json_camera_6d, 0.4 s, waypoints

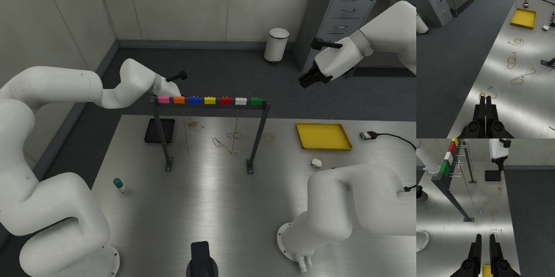R 334 -198 707, -65 46 61, 4 -78 63, 13. L -109 -171 926, 64 27 72, 35 73 -59, 2. Camera 802, 0 -63 -78
{"right": {"position": [0.334, -0.198, 0.707], "rotation": [-0.760, -0.430, -0.487, 0.038, -0.778, 0.627], "gripper": 0.013}, "left": {"position": [-0.109, -0.171, 0.926], "rotation": [0.684, -0.626, -0.374, 0.348, 0.731, -0.587], "gripper": 0.002}}

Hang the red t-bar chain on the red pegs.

{"right": {"position": [0.334, -0.198, 0.707], "rotation": [-0.761, -0.429, -0.487, 0.039, -0.779, 0.626], "gripper": 0.013}, "left": {"position": [-0.073, -0.244, 0.816], "rotation": [0.537, -0.834, -0.127, 0.729, 0.535, -0.428], "gripper": 0.000}}
